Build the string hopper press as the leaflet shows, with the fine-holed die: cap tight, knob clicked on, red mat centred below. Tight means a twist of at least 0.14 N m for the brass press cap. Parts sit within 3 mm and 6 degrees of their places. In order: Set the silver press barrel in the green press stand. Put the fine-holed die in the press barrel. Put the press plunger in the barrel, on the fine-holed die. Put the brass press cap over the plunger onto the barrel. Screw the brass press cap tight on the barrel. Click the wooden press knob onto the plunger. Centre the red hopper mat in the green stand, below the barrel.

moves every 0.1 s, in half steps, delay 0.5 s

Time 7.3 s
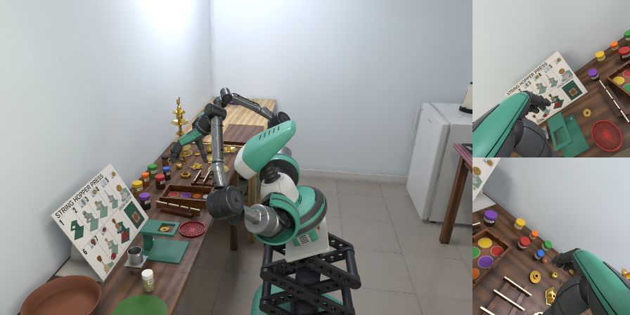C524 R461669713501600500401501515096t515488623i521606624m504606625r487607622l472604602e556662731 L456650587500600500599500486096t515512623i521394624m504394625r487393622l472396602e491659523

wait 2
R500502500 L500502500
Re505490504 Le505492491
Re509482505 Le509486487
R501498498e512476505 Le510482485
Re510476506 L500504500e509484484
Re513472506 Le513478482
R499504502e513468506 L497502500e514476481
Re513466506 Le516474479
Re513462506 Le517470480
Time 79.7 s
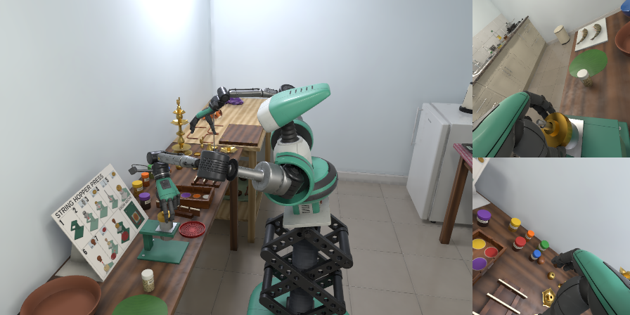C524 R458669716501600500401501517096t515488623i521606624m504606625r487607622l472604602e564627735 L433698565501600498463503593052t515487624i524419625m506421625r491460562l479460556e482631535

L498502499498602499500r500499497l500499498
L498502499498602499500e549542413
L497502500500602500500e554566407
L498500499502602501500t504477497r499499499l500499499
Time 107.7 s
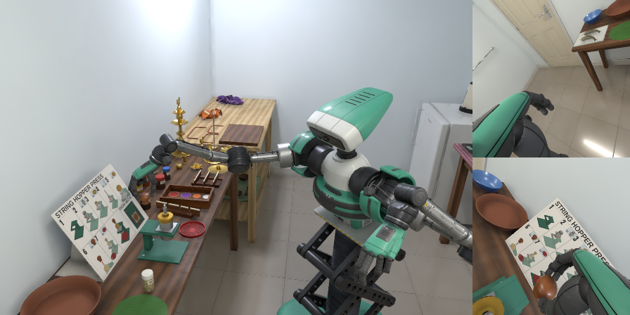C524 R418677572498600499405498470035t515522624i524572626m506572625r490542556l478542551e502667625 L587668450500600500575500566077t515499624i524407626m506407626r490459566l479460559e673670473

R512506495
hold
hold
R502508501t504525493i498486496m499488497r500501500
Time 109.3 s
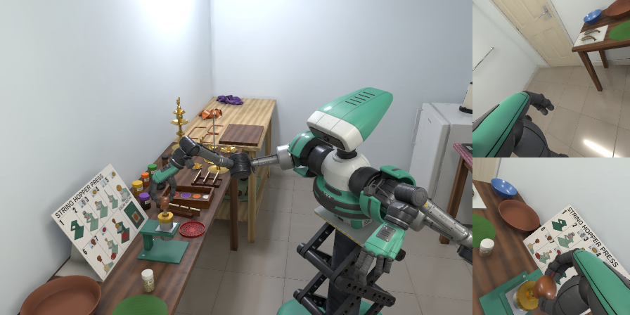C524 R433680566497600499405497470033t516523624i525571625m506570625r490543556l478542551e504676630 L587668450500600500575500566077t515499624i524407626m506407626r490459566l479460559e673670473

R500528500
R498528499
R497526500503500497500t504541483i496479494l500500499
R497518500
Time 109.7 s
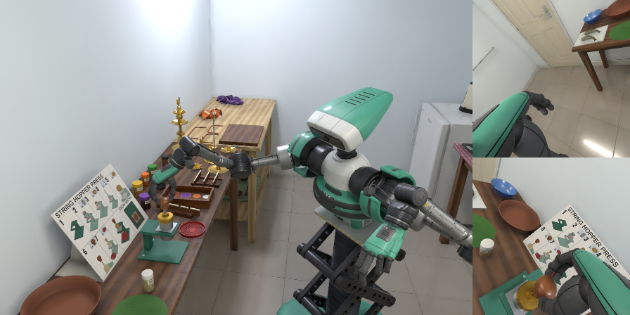C524 R433680566497600498405496469033t516523624i525571625m506570625r490543556l478542551e504677630 L588668450500600500575500566077t515499624i524407626m506407626r490459566l479460559e673670473

R497506500
R498494499
R500482500
R502470501e496478499
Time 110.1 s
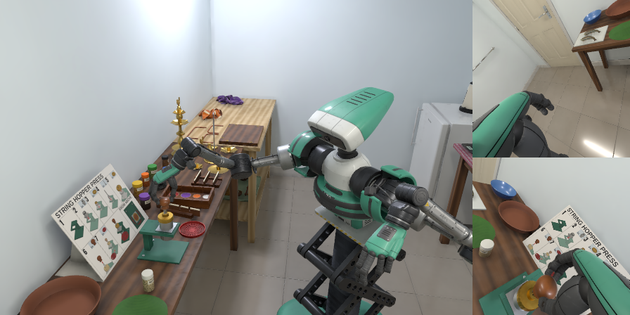C524 R433681566496600498405495470033t516523624i525571625m506570625r490543556l478542551e504677630 L588668450500600500575500566077t515499624i524407626m506407626r490459566l479460559e674670473

R504468501
R503478500
R500492500
R500496500
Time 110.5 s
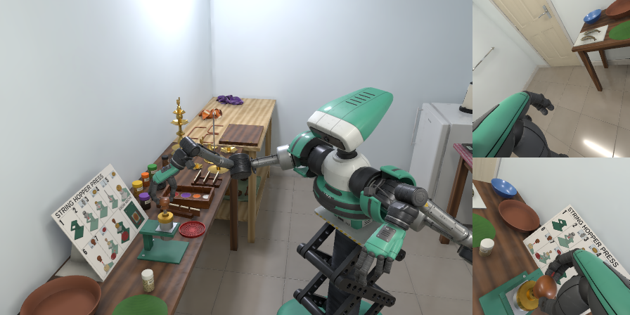C524 R433680565497600499405497469033t516523624i524571625m506570625r490543556l478542551e504676629 L587668450500600500575500566077t515499624i524407626m506407626r490459566l479460559e673670473

hold
hold
hold
R502496501
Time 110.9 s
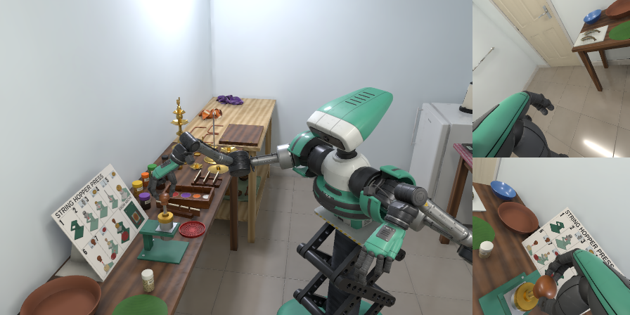C524 R433675565497600499405497469033t516523624i524571625m506570625r490543556l478542551e503673629 L587668450500600500575500566077t515499624i524407626m506407626r490459566l479460559e674670473

R502496501
hold
R503496500
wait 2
R502510501t502535487i498481495m500483494
R500522500t502530490i498484496m500486495
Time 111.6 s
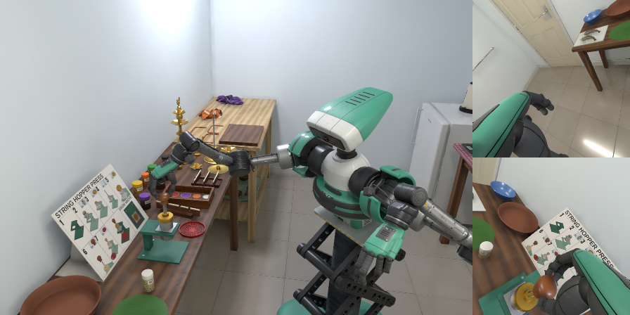C524 R433675566497600499405497470033t516523624i524571625m506570625r490543556l478542551e503673629 L587668450500600500575500566077t515499624i524407626m506407626r490459566l479460559e674670473

R500526500t501527492i498486497m500487496
R502520501498500499500t501524493i498487497m500488496
R502508501t501523494i498488497m500489496
Rt501522495m500490497
Rt501521495i498489498
R500500500t501520495i499490498m500491497
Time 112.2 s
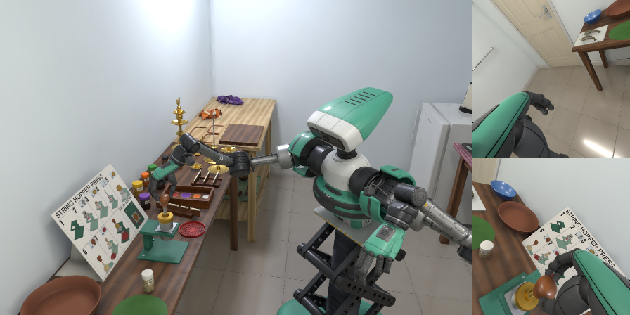C524 R433678565497600499405497469033t515523624i525571625m506570625r490543556l478542551e503675630 L587668450500600500575500566077t515499624i524407626m506407626r490459566l479460559e674670473

R500502500t501515497i499493499m500493498
R500500500t500505499i500497499m500498499
R502498501t500499500i500501500m500501500
Rt500499500i500501500m500501500
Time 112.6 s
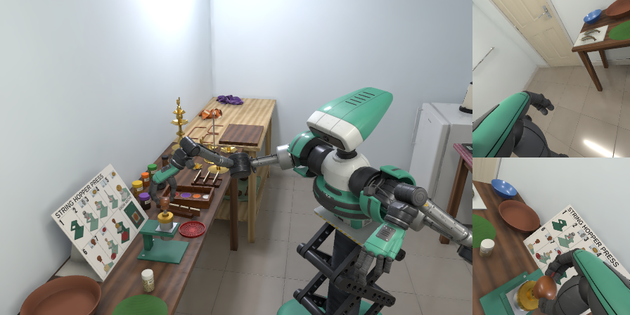C524 R433680565497600498405497470034t515522625i524571626m506570625r490543556l478542551e504676631 L587668450500600500575500566077t515499624i524407626m506407626r490459566l479460559e674670473

R500494500t500498500i500502500m500502500
R502476501t500498500i499502500m500502500
R503456505t500494500i499505500m500505500r500499501l500499501
R517444523500498503500t500491500i499510500m500511500r500500503l501497503
R534446543499494504500t500491500i500509500r500498506l500499504
R549474569498490506500m501507500r500499504l501498504
R558510582498488506500t500498500r500497504l501499506
